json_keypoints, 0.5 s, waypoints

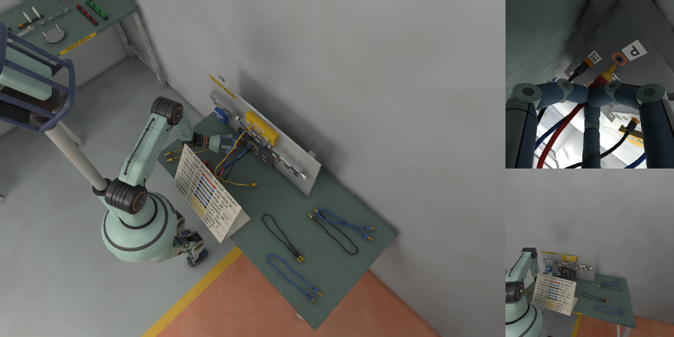R 547 0 842, 67 -70 -24, 36 3 93, 1, tips 0 -9 134, 5 3 130, -8 7 135. Base. Camera 66 -661 2278, 28 32 -90, 72 -70 -2
{"arm": {"points": [466.4, 84.4, 870.7, 542.9, -0.2, 831.8, 550.5, 0.4, 851.2], "thumb": [0.0, -8.6, 133.9], "index": [4.9, 3.3, 130.3], "middle": [-7.6, 7.5, 134.6]}, "base": [0.0, 0.0, 0.000]}

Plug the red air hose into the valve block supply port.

{"arm": {"points": [466.4, 84.4, 870.7, 543.0, -0.2, 832.2, 550.3, 0.3, 850.8], "thumb": [0.0, -0.5, 127.9], "index": [0.8, 0.2, 127.2], "middle": [1.4, -1.5, 126.6]}, "base": [0.1, 0.1, 0.000]}
